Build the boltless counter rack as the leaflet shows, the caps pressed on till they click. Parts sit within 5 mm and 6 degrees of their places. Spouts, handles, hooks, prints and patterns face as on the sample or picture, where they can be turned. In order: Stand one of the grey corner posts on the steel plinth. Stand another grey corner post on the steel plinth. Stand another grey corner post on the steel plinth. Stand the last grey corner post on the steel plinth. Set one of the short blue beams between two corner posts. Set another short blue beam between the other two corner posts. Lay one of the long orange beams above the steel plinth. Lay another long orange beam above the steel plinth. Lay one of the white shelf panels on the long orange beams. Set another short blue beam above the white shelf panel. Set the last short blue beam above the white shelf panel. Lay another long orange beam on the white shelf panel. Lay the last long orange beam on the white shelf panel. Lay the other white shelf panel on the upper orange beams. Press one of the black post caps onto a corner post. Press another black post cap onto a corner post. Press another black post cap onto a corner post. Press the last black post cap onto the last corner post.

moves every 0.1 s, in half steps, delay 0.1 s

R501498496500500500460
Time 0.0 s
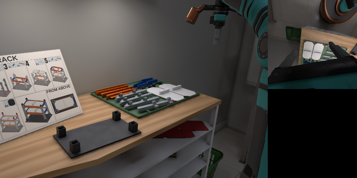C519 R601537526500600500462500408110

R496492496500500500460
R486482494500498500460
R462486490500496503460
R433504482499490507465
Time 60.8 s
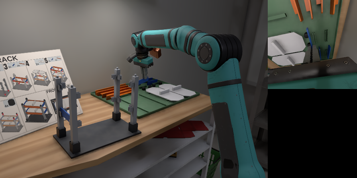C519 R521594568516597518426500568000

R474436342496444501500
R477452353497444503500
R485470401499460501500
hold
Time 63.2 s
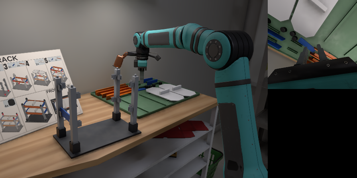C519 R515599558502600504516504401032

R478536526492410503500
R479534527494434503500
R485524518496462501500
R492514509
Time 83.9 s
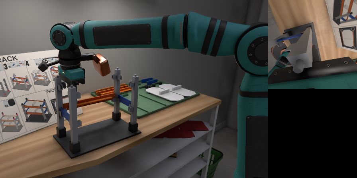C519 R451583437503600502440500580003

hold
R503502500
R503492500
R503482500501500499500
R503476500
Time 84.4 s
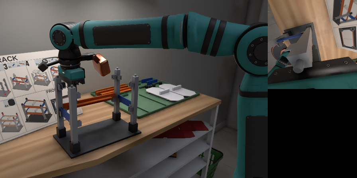C519 R451583438504600503440500580003

R503476500
R503482500
hold
hold
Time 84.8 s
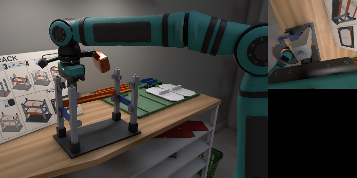C519 R451580438504600503440500580003

hold
hold
R501500499500502500500
R501502499500504500500
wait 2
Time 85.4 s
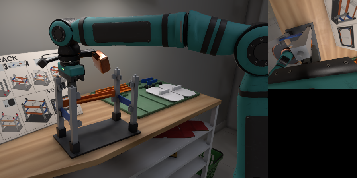C519 R451580438504600503441500581003

R501504499501498499500
R501508499501496499500
R501516499
R503518500
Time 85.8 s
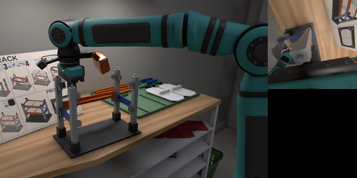C519 R451582437504600503440500580003

R503518500
R503514500
R503512500500500500500
hold
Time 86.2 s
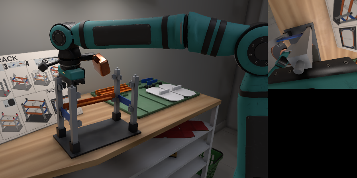C519 R451583437503600503439500580003

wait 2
R500504500500500500500
R503498500
R503496500497500503500
R503496500496500504500
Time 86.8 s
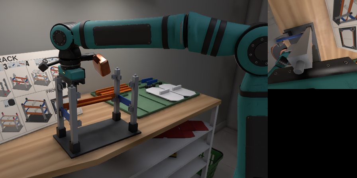C519 R451583438503600502439500579003

R503498500497500506500
R503500500497500506500
R503504500
R503506500
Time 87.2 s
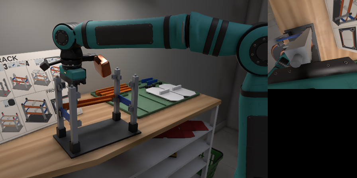C519 R451583438501600501439500579003

R500508500
R501506499
R501504499
hold
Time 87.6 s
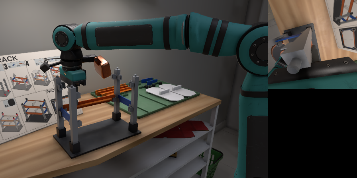C519 R451585438501600501439500579003

hold
hold
R503500500497500503511
hold
hold
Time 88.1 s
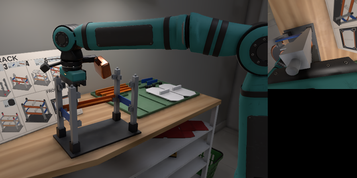C519 R451585438500600500439500579014

hold
R500488500500500500500
R500472500501500499500
R504450513
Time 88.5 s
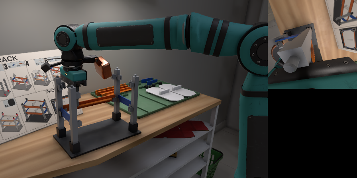C519 R451584438500600500439500579014

R513430532
R524426569501500499509
R535434607
R539458637500498500500
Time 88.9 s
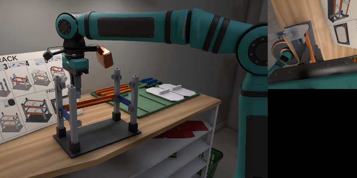C519 R454573446501600501439500579023

R542482657500496500500
R541506664500494500500
R541528667500492500500
R536542665500492500500
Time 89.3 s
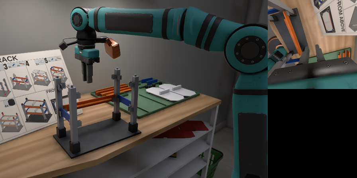C519 R460572472501600500437501578023

R536554662501492501500
R533562660501492501500
R533568657501492501500
R532572655
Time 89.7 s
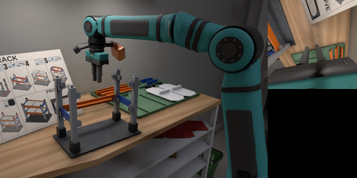C519 R465582498500600499433500575023

R532576655
R531576648
R529574638503498500500
R525566614
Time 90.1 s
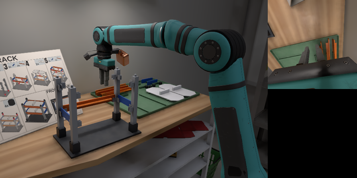C519 R470594523500600499432500574023

R520558585
R514544551
R510528527
R504514510
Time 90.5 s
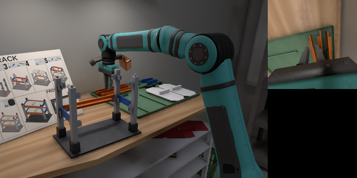C519 R473602534500600500432500573023

R501504501500500500500
hold
hold
hold
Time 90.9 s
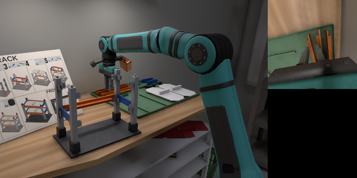C519 R473603535500600500432500573023

hold
hold
hold
R500496494
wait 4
R501508499
R501516499
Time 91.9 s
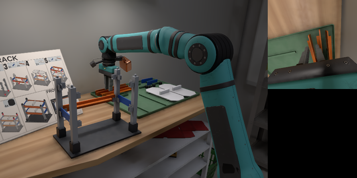C519 R473603534500600500432500573023

R501524499
R500524497
R500516497
R500508497
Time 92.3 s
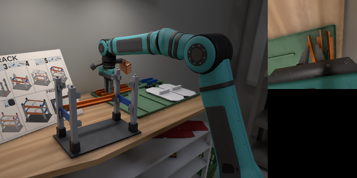C519 R473607534500600500432500573023

hold
R503500497500500500477
hold
hold
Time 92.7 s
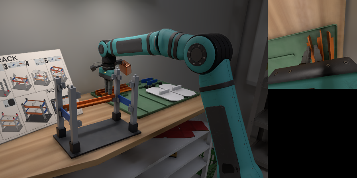C519 R473608534500600500432500573003

R500496497
R500494497
R500480497
R501462496
R510432484500496500500
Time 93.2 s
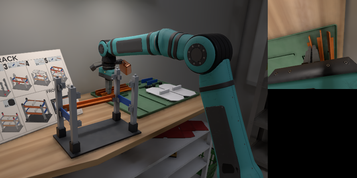C519 R473606534500600500432500573003

R520408469500490500500
R534388440500474500500
R543378416500458500500
R548380398500436500500
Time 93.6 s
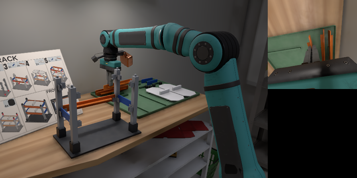C519 R477591527500600500424500565003

R549386388500418500500
R546396385500404500500
R546404382500394500500
R543408382500390500500
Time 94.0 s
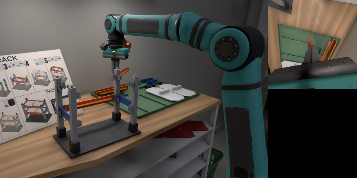C519 R484574509500600500402500521003

R543414380500386500500
R542418378500386500500
R539420375500386500500
R539424372500386500500
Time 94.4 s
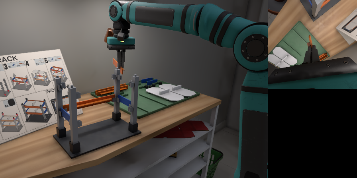C519 R491561490500600500409501459003

R539428370499386501500
R537432368499386501500
R536438364497386500500
R535446363500386500500
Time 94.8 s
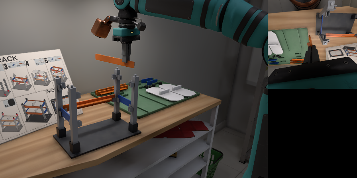C519 R497550469500600501452500412003

R532454360499386499500
R529468357499388501500
R523488357497392500500
R515516368497402500500
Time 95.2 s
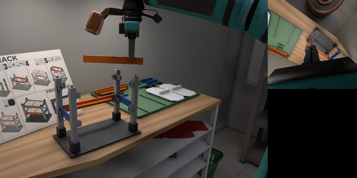C519 R501544447500600501513501401003

R508548384497414500500
R495588411497430500500
R487618436499442501500
R483636463499460501500
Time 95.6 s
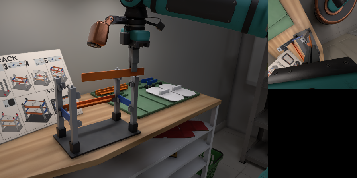C519 R501555431500600500554500416003

R484634482499474501500
R487612493
R491584497500494500500
R496552499
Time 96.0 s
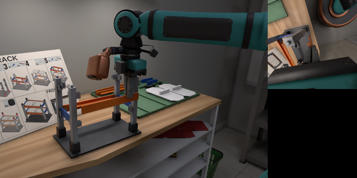C519 R499575429500600500563500423003

R500528500
hold
hold
hold
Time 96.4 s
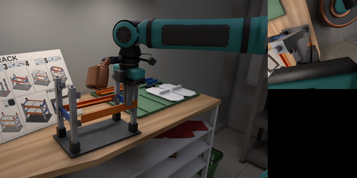C519 R499579429500600500564500423003

R501498499
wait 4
R501498501
hold
hold
R497500509
R492502517
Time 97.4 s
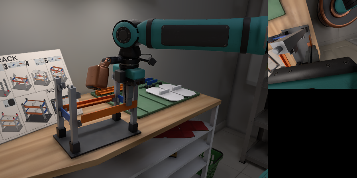C519 R499579429500600500564500423003

R485504524
R482502527500498500500
R487502521
R494500517
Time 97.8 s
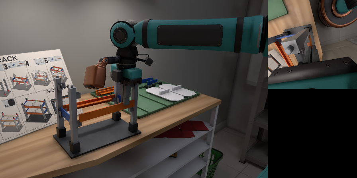C519 R496579433501600500564500423003

R497500514501502501500
R497500511500506503500
R494500509500508503500
R494502506500506500500
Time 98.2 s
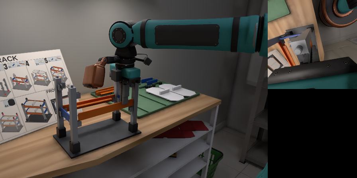C519 R495580435500600500562500422003

R496506501500504500500
R499510499
R501516499
R501518499
